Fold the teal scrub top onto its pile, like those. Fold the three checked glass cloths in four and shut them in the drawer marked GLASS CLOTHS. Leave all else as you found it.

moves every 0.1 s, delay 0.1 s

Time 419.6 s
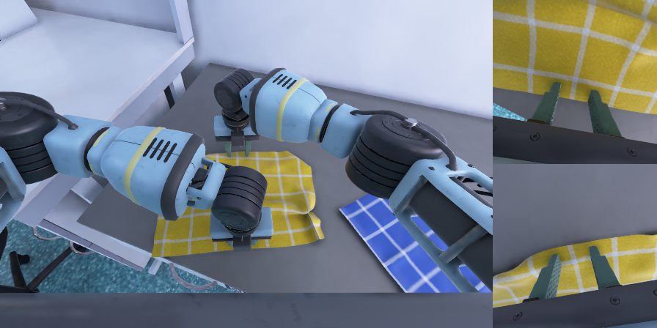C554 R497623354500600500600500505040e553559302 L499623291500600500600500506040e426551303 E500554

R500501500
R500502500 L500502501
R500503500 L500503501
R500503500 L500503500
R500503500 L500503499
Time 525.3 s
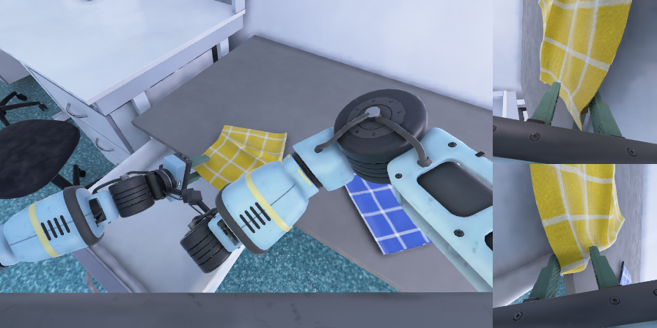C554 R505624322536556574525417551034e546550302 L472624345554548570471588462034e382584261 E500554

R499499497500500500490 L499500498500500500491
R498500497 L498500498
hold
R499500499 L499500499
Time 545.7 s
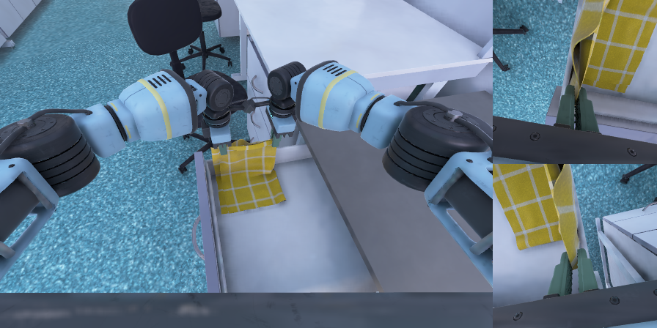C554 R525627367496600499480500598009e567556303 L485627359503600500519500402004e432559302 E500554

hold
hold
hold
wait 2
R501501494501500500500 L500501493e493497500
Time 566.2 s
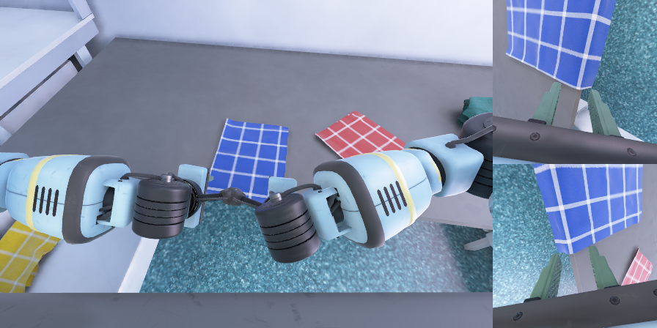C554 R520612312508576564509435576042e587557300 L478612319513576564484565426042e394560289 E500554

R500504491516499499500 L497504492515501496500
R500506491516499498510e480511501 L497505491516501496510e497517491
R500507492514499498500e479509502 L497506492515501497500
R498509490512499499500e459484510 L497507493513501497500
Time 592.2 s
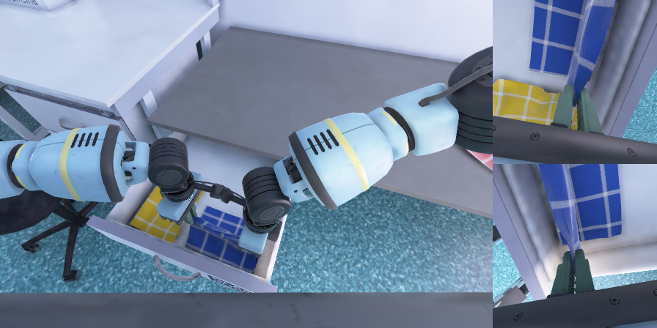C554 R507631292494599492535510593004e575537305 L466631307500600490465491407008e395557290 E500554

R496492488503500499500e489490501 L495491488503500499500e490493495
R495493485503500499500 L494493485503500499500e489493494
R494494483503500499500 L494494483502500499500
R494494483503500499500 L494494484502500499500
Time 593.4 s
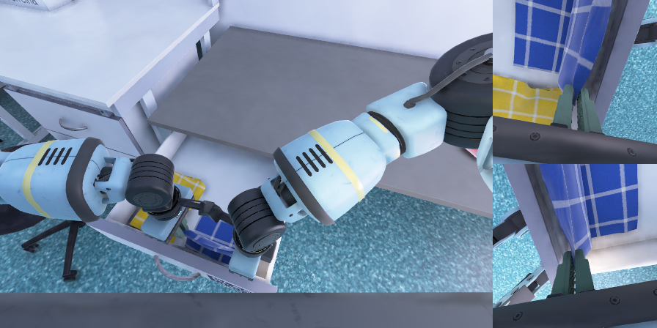C554 R504631283495600494535508593004e569536305 L463630299500600492465493407008e390556287 E500554

R504513511497500501500 L504513511497500501500
R504512510497500501500 L504512510498500501500
R504512510497500501500 L504512510498500501500
R504512511497500501500 L503512510497500501500
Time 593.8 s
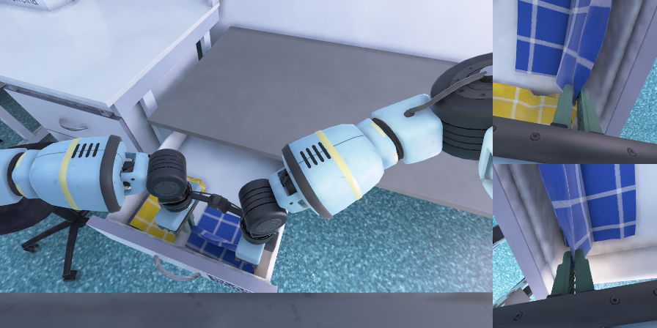C554 R506637289493599488535513593004e574542305 L465637304499599487465487407008e396560290 E500554

R503513510497500501500e504507499 L504512510497500501500
R503513510498500501500 L504513510498500501500
R503512510498500501500 L503513509498500501500
R503513509498500501500 L503513509498500501500
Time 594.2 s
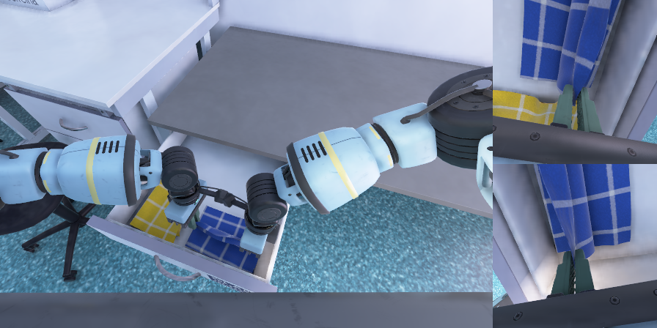C554 R507643293491598484534518592004e575546304 L467643308497598483465483408008e401563292 E500554

R503513509498500501500 L503513510498500501500
R503514508498500501500 L503514509498500501500
R503513508498500501500 L503513508498500501500
R502508505 L502508505
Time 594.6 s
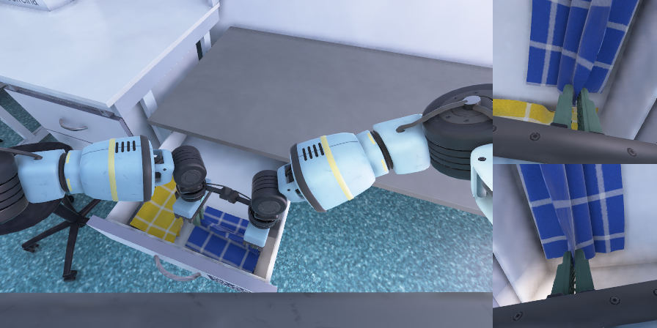C554 R509649297490598481534521592004e576551303 L468649312496598479466479409008e407567293 E500554

hold
hold
hold
hold
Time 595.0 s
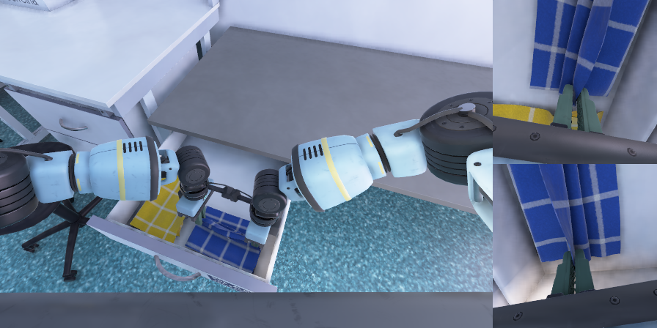C554 R509650298490597480534522591004e576552303 L468650313495598479466478409008e407567293 E500554

hold
R500492500501500500500 L501492500501500500500
R500484500503500499500 L501483500503500499500e493488502
R501480501504500498500e499480503 L500480500503500499500
R501481500503500498500e500482502 L499481499503500499500
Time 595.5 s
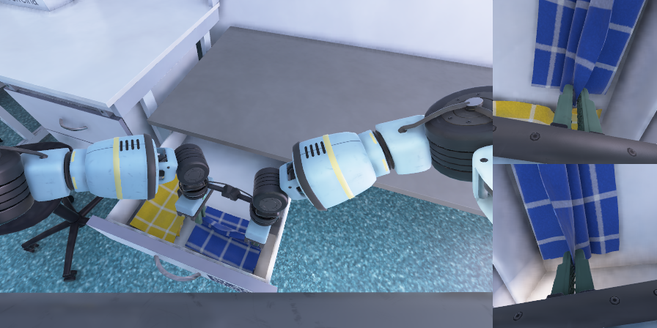C554 R509646298490598483534519592004e577546304 L469645313496598482465481408008e405563294 E500554

R500481500503500499500e500482502 L500481500503499499500
R500482500503500499500 L500481500503499499500
R500481499503500499500 L500481499502500499500
R499481499503500499500 L500481499502500499500
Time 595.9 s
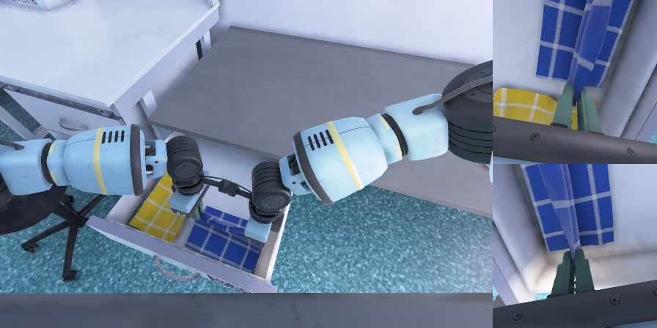C554 R509637298492599488534514593004e577539304 L468637313498599486466486407008e401559293 E500554

R500482498502500499500 L499482498503500499500
R499481497502500499500 L499482497503500499500
R499481497503500499500 L499481497502500499500
R499482497503500499500 L499481497502500499500
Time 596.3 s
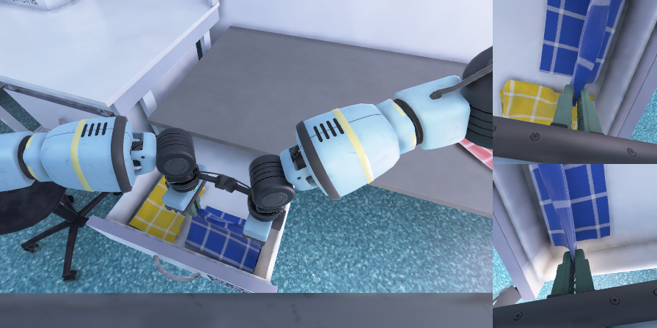C554 R509628297494599492535510593004e577532304 L468629312499600490466491407008e398555292 E500554

R499482496502500499500 L499482496502500499500e493488498
R498482496502500499500 L498482496502500499500
R498481496503500499500 L498480497502500499500
R499480495502500499500e497482498 L498480496502500499500
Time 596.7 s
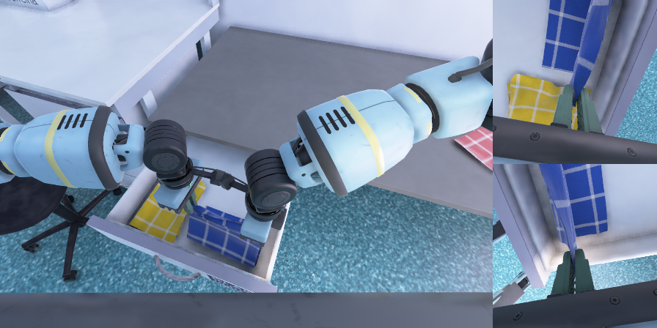C554 R508621295495600496535505594004e577527304 L467621310501600494465494406008e394551291 E500554

R499479496502500499500 L498479495503500499500
R498480495502500499500 L499480495503500499500
R497486493502500499500 L498486494502500499500
R497493493503500499500 L497493493502500499500
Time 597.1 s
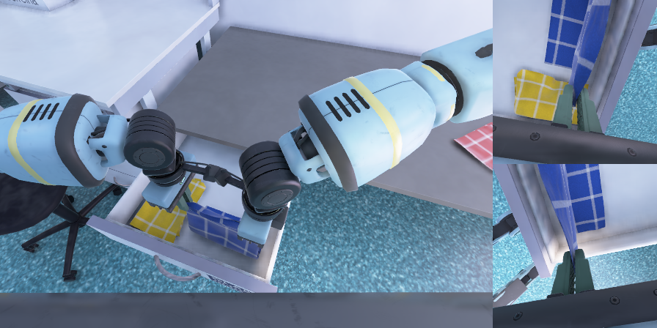C554 R507612293496600500535501594004e575520303 L467612308503600498465499406008e391547290 E500554

R497501491502500499500 L496502491
R496508489502500499500 L496508489502500500500
R495513487502500499500 L496513486502500499500
R495515485502500499500 L495515486502500499500
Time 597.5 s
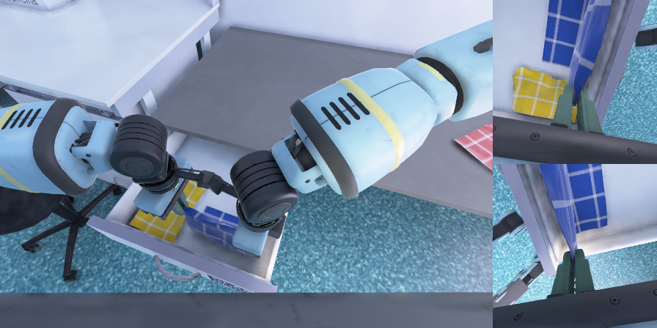C554 R506613289498600503535497594004e570521304 L465613304503600501465502406008e388548287 E500554

R495516485 L494516486
R495515487501500500500 L495515486501500500500e493506494
R495514487500500500500 L495514486e495504495
R495514487499500500500 L495513487499500500500
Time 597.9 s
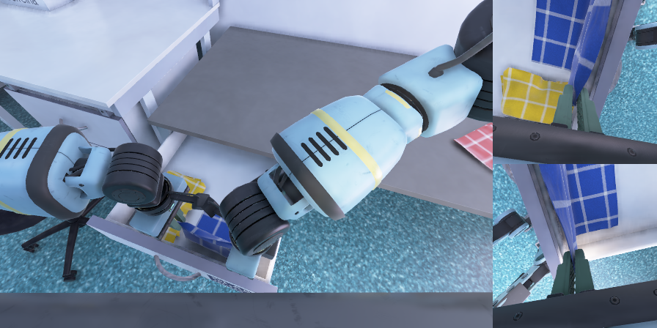C554 R503620283499600505535495594004e564526305 L463620297504600503465504406008e385551284 E500554

R496514487498500501500e488510500 L495513487498500500500
R496513488e492509501 L496513488498500501500
R497507493 L498508493
L499503498
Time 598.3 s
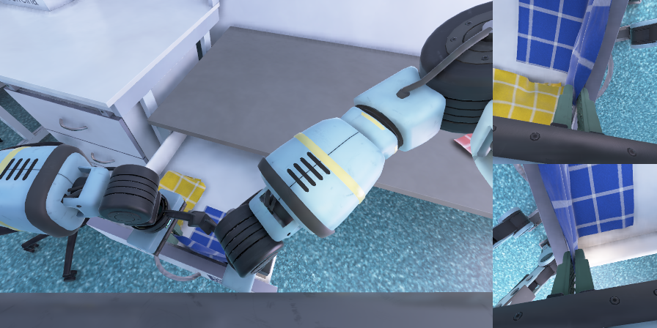C554 R501626277498600503535498594004e560530305 L461626292503600501465502406008e385554283 E500554

R500500500 L500500500
hold
hold
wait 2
R502504505498500501500 L502504505498500500500
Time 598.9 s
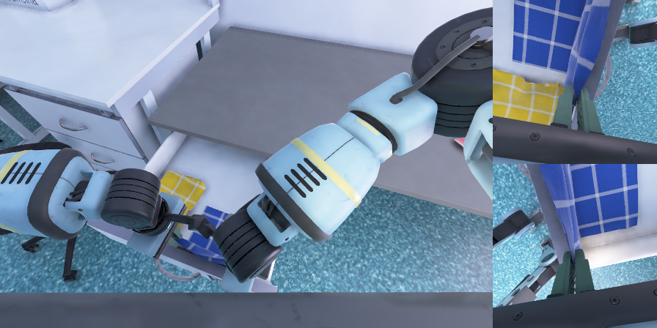C554 R501626277498600503535498594004e560530305 L461626292503600501465502406008e384554283 E500554

R504508510496500501500 L503508510496500501500
R505510512495500502500 L504510512495500502500
R504509511495500502500 L504510511495500502500
R504509510495500502500 L504510510496500502500
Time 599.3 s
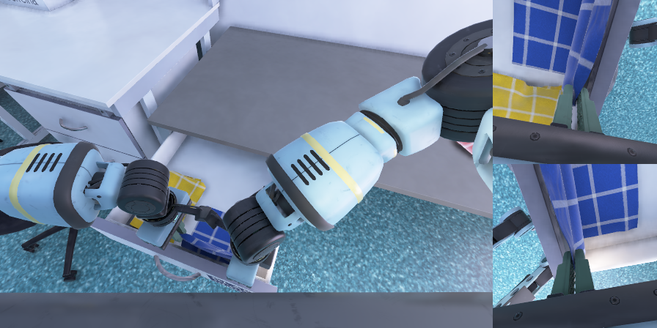C554 R503630282495600496535505594004e566533305 L462630297501600494465494406008e389556286 E500554

R504510510495500502500 L503510510496500501500
R504511510496500501500 L504510511496500501500
R504511511497500501500 L504510511497500501500
R503511510497500501500 L503511510498500501500
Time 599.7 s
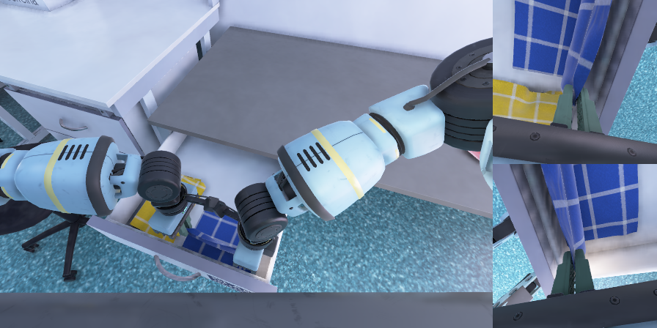C554 R505634286494599491535511593004e570536305 L464634301500599488465489407008e392557288 E500554

R503511510497500501500 L503512509498500501500
R503512509498500501500 L504512509498500501500
R503512509498500501500 L504512510498500501500
R504512510498501501500 L503512510498500501500
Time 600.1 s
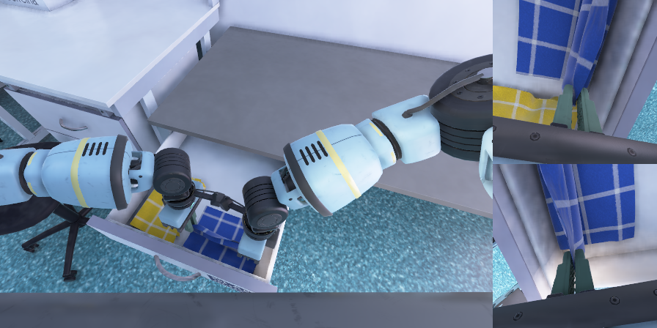C554 R506640290492599486534516593004e573542305 L466640306498599485466485407008e398561291 E500554

R504511510498501501500e503508499 L503512510498500501500
R504511510498500501500e503508499 L504511510498500501500
R503511510498500501500e502508499 L504511510498500501500
R504512510498500501500 L504511510
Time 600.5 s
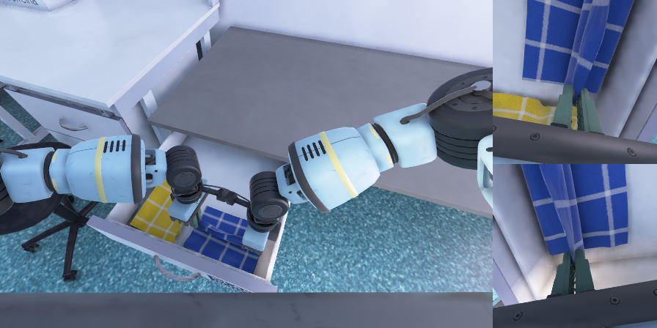C554 R508644294490598483535519592004e575544305 L467644310497598482466482408008e402563292 E500554

R504511511 L504511510499500501500
R504510511499500500500 L503511511498500501500
R503510510498500500500 L503510510
R502507506 L502506506
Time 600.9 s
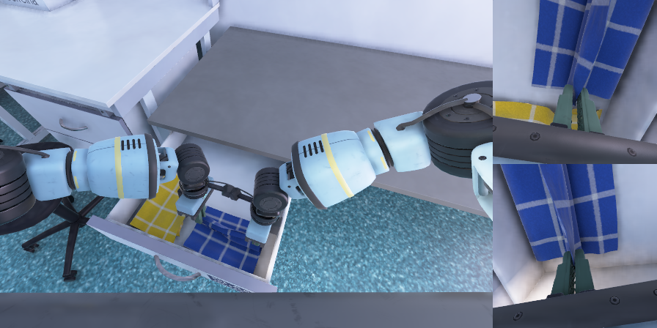C554 R510650299490598480534522591004e576550304 L469650315495598479466478408008e408566294 E500554

L501502502
hold
L500500500
hold
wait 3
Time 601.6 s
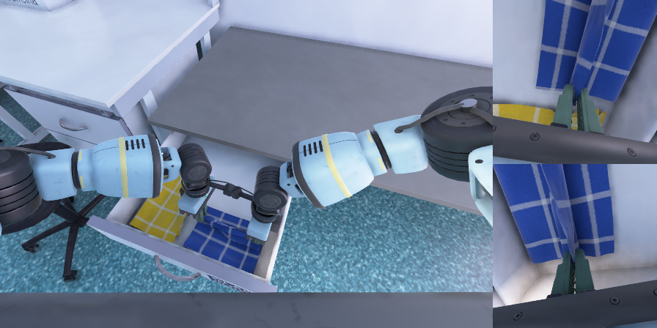C554 R510650300490598480534522591004e576550304 L469650315496598479466479408008e409567294 E500554

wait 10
R501500505499500501500 L501501504498500501500
R503501509497500502500 L503502509496500501500
R504502510497500502500 L504502510496500501500
R503501508497500501500 L503502508497501502500
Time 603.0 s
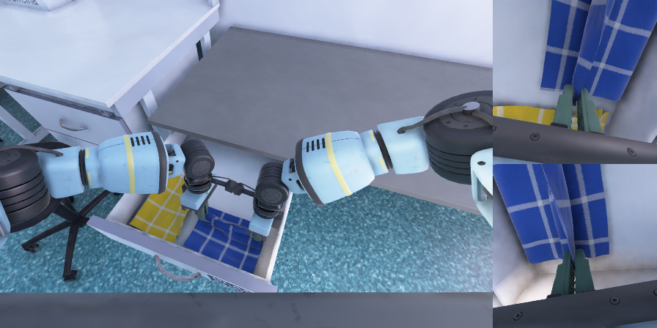C554 R511651303488597477534525591004e578552303 L470651318494597475466474409009e413567295 E500554

R502501506497500501500 L503501505497501502500
R501501505497499501505 L502500504497500501508
R501500504 L502500503
R501500502500500500510 L500500503499500500510
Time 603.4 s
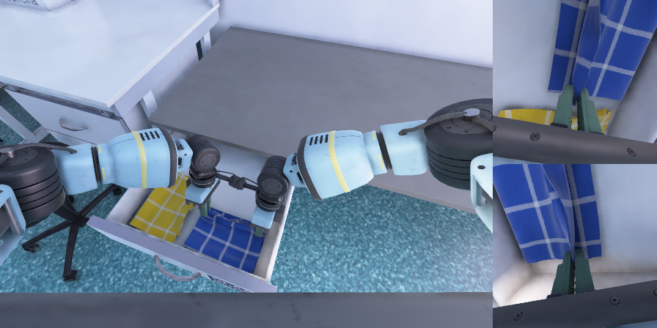C554 R512651305487596474533529590007e579554303 L471651320493595471466470411010e416568296 E500554

R500500501 L500500502500500500504
R500500501500500500506
R501500502 L501500501500500500503
R501500502500500500504 L501500502500500500509
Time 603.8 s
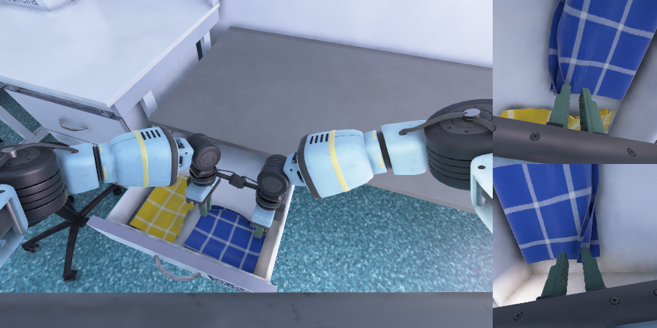C554 R512651306487596474533529590020e579554303 L471651321493595471466470411014e417568296 E500554

R501499503 L501499503
R501498503500500500504 L501499503500500500504
R501498503 L501498504
R501498504 L501498504
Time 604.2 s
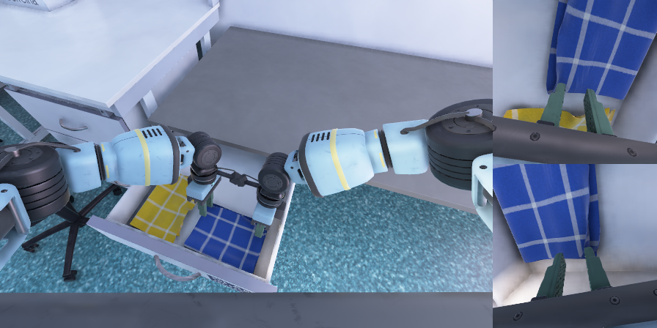C554 R512650307487596474533529590028e579554303 L472650322493595471466470411027e418568297 E500554

R501497505 L502497504
R502496505 L502496505
R502494505 L502494506e504494504
R502493506500500500503e501493501 L502493506500500500503
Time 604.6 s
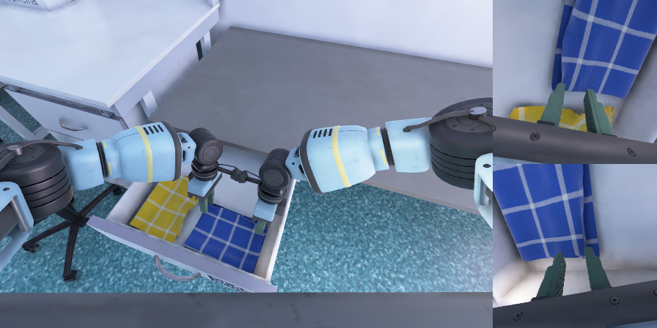C554 R513649309487596474533529590028e580553303 L472649324493595471466470411027e419568297 E500554

R502492506 L502492506
R502490506 L502490505
R502487505 L502487505
R502484505 L502483506
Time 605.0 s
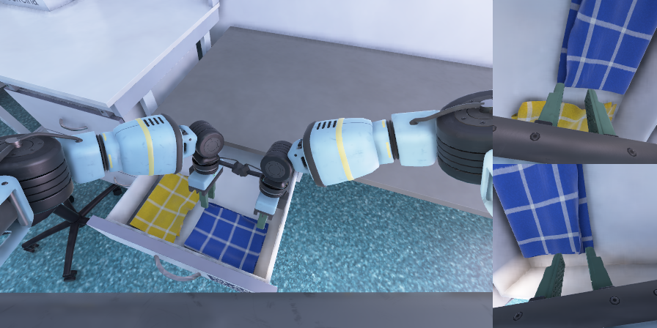C554 R514645311487596474533529590031e581551303 L473645326493595471466470411030e421565299 E500554

R502479504 L502479505
R502475504500500500497 L502475504
R502472505503499499500e505477501 L501472503503499500497
R502472505505498498496e503473501 L500471502505498499500
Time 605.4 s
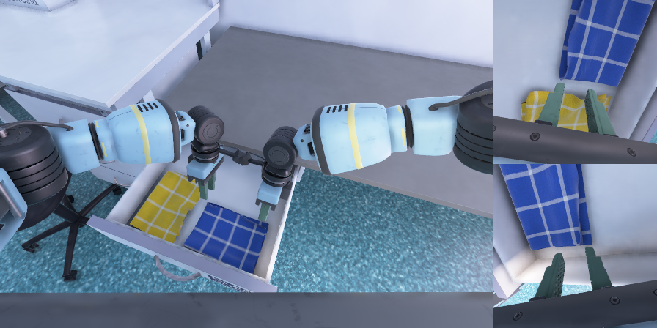C554 R515633314487596476533527591028e584542303 L474633329493596473467472410027e418559300 E500554

R502469505506498498500e503473500 L500469502506497498500
R503467505507498498500e503472499 L500467502507497497497
R504465506508497497500 L500465502508497497500e482479498
R504463506508497497496 L500463503508497497500e485477498
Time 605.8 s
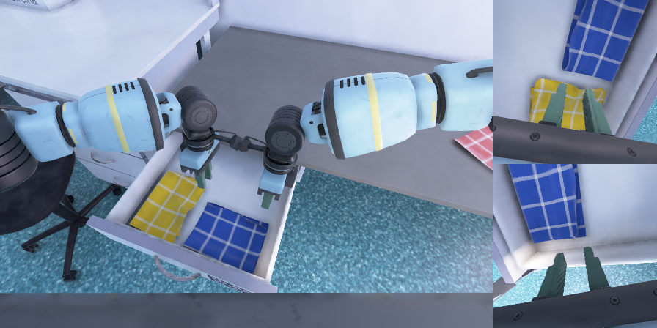C554 R516618316492599486530516594026e585529302 L474618329498599483470483406024e411551299 E500554

R503460506507497498500 L500460503507498498500e487476498
R504459505507497498500 L499459502507498498496
R504457505507497497500 L499456503507497498500
R503457505507498497500 L499457503507497497500
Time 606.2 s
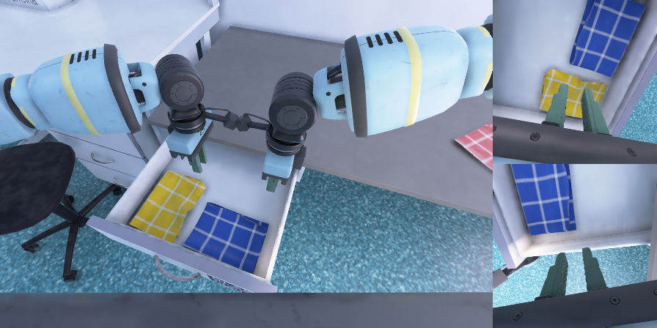C554 R518600318495600497526504596022e588516299 L474600331501600495473495404020e405541298 E500554

R502473503504499498500 L500474501
R501492501501500499497 L500492500501500500500
R500501501500500500497
hold
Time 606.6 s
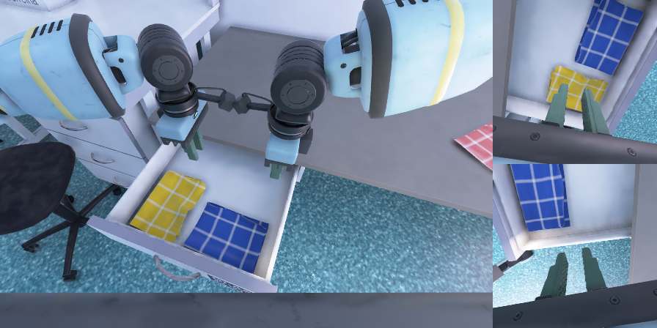C554 R518593319497600501525500597019e589512298 L474593331503600499474500403020e403538298 E500554

hold
hold
hold
B500498499
B500495499
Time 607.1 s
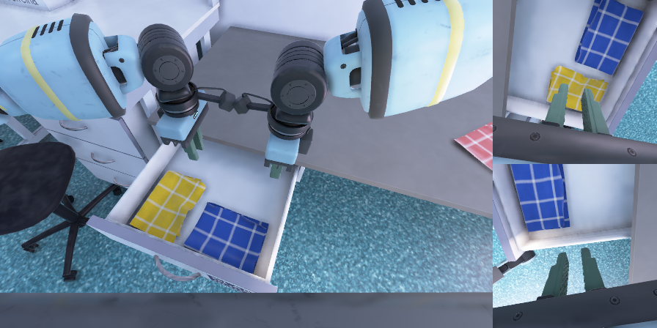C554 R518593319497600501525500597019e589512298 L474593331503600499474499403020e404538298 E500554

B500492498
B499490497
B499488497
B499486497
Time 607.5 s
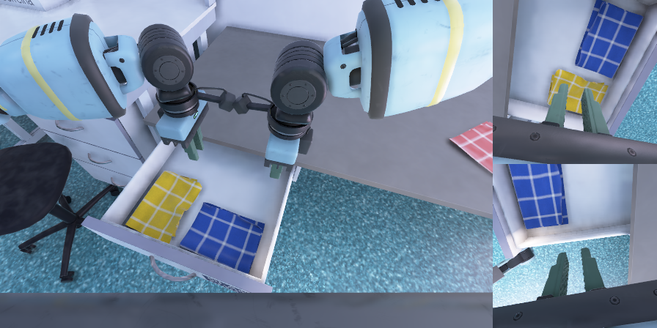C554 R518593319497600501525500597019e590512298 L474593331503600499474499403020e404538298 E500554

B499483496
B499481495
B499479494
B499477493
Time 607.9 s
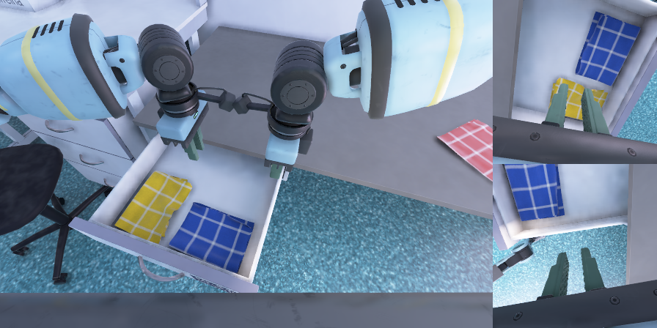C554 R518593319497600501525500597019e590512298 L474593331503600499474499403020e405538298 E500554

B499475493
B499473493
B499472493
B498470492
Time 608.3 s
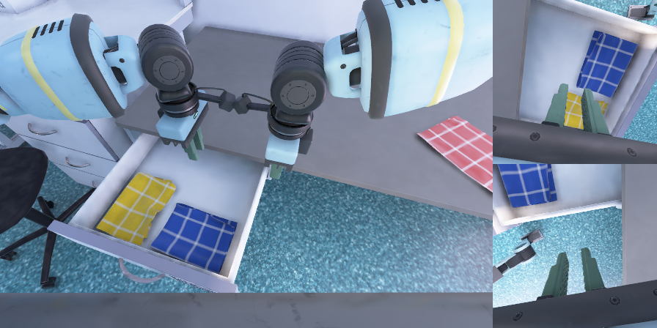C554 R518593319497600501525500597019e591512298 L474593331503600499474499403020e405538298 E500554

B498468491
B498467491
B498466491
B498464491
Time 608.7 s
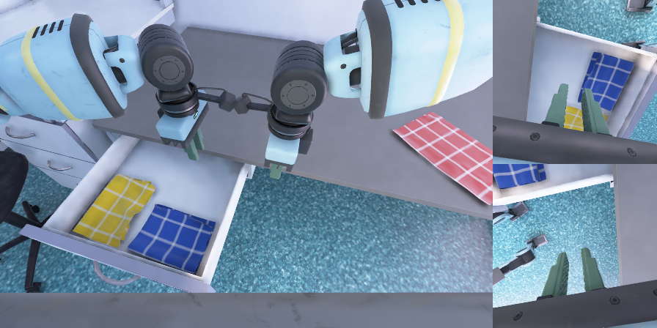C554 R518593319497600501525500597019e591512298 L474593331503600499474499403020e406538298 E500554

B498463490
B498462490
B498462490
B498462490
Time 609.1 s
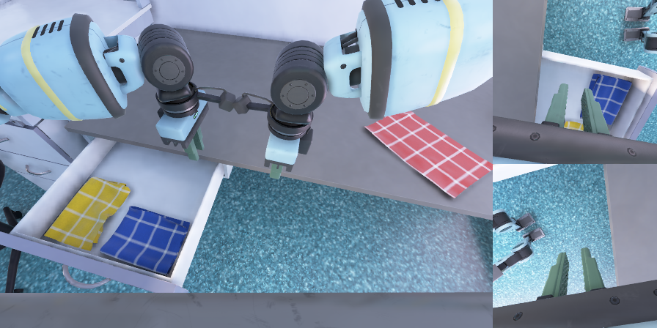C554 R518593319497600501525500597019e589512298 L474593331503600499474499403020e403538298 E500554

B498461489
B498460489
B498460489
B498461490
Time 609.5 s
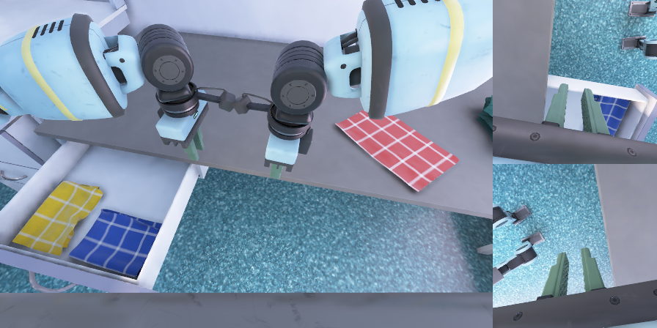C554 R518593319497600501525500597019e591512298 L474593331503600499474499403020e406538298 E500554

B498461490
B498461490
B497462489
B497463490
